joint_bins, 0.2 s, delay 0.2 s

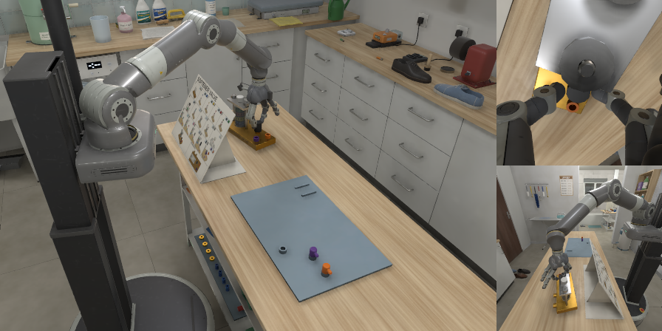R joints -41 66 6 60 -24 63 -16, 576 490 90, 0 0 -100, 70 71 0, 36, tips 0 -32 176, 30 111 167, 0 27 178, -30 110 169. Torso joints 881. Base. Camera 268 -1061 936, 14 81 -57, 99 -17 0

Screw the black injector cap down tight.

129 128 130 128 126 128 118 47 128 130 128 128 128 128 128 126 128 128 128 128 128 128 128 128
